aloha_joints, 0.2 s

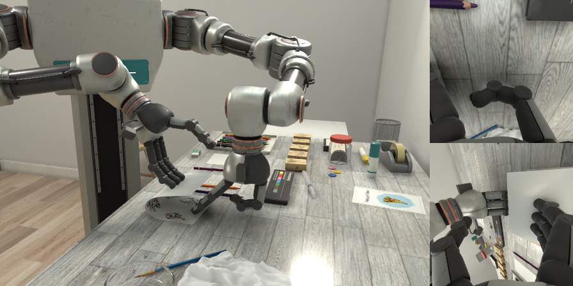R joints 70 14 -80 99 -136 56 37, 544 153 111, 46 60 -66, -40 -52 -75, 100, tips 0 -60 145, 23 58 147, 0 58 147, -23 58 147. L joints 76 38 -90 73 -99 79 89, 616 254 -1, 1 2 -100, 60 80 2, 63, tips 0 -24 97, 23 -105 127, 0 -105 127, -23 -105 127. Torso joints 612. Base. Camera 1244 -18 359, -91 29 -28, 30 95 1
[1.329, 0.665, -1.578, 1.279, -1.730, 1.372, 1.554, 0.50, 0.000, -0.024, 0.097, 0.023, -0.105, 0.127, 0.000, -0.105, 0.127, -0.023, -0.105, 0.127, 1.228, 0.238, -1.403, 1.724, -2.366, 0.973, 0.645, 0.79, 0.000, -0.060, 0.145, 0.023, 0.058, 0.147, 0.000, 0.058, 0.147, -0.023, 0.058, 0.147, 0.612, 0.000, 0.000, 0.000]

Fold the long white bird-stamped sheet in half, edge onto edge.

[1.340, 0.666, -1.578, 1.272, -1.737, 1.378, 1.542, 0.49, 0.000, -0.024, 0.097, 0.023, -0.105, 0.127, 0.000, -0.105, 0.127, -0.023, -0.105, 0.127, 1.224, 0.239, -1.405, 1.725, -2.372, 0.971, 0.647, 0.80, 0.000, -0.060, 0.145, 0.023, 0.058, 0.147, 0.000, 0.058, 0.147, -0.023, 0.058, 0.147, 0.612, 0.000, 0.000, 0.000]
